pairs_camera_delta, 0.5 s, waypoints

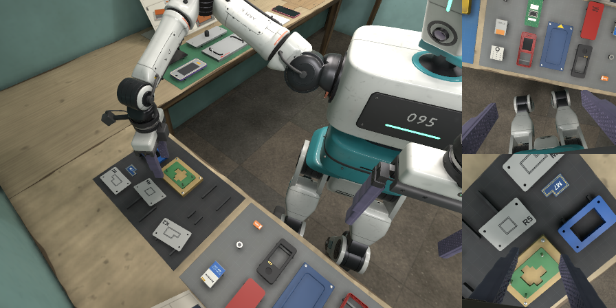R -206 30 764, 0 62 79, 7 -78 62, 62. L 263 122 407, 0 62 78, -92 -30 24, 128. Base. Camera 681, 0 -62 -78

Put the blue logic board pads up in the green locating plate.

R: position x=-46 y=-5 z=+4 rotation rx=+0.0 ry=+34.0 rz=+43.2 grip=-4 | base forward=+0 left=+0 turn_left=+0.0
